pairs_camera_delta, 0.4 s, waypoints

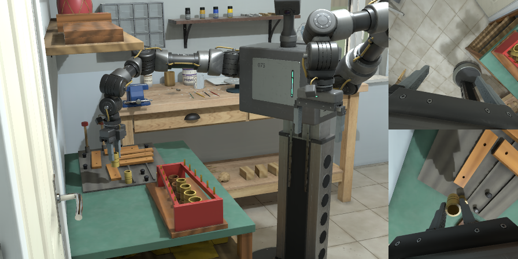R -315 106 1790, 2 96 29, 46 -26 85, 31. L 334 10 1220, 3 96 29, -72 -18 67, 110. Base. Camera 740, -3 -96 -29

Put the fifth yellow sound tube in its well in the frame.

R: position x=+131 y=-36 z=-87 rotation rx=+0.3 ry=+0.2 rz=-0.6 grip=-7 | L: position x=+0 y=+0 z=+0 | base forward=+0 left=+0 turn_left=+0.0
